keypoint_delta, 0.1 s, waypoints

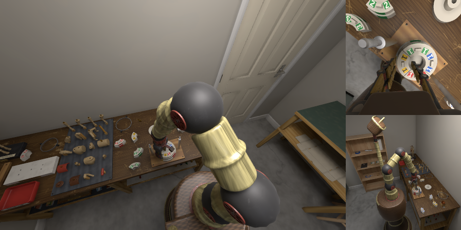R -72 846 320, 0 100 0, 49 0 87, 50. Base. Head -13 52. Camera 1762, 0 79 61, 100 0 0

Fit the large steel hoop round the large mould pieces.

R500449500511501519490500481 B500500500
